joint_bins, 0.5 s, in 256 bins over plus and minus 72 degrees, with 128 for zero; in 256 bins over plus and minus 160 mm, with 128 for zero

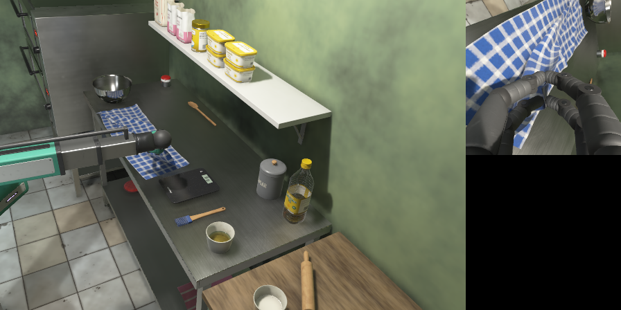R joints -40 103 104 53 -85 -70, 466 605 113, -45 67 -60, -9 63 77, 0, tips 18 -3 147, 18 7 147, -18 8 145, -18 -7 145. Torso joints 830. Camera 1059 -688 1039, -15 81 -56, 97 24 9

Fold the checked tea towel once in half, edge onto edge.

126 120 120 104 121 99 0 128 128 128 128 128 128 128 128 128 128 128 128 128
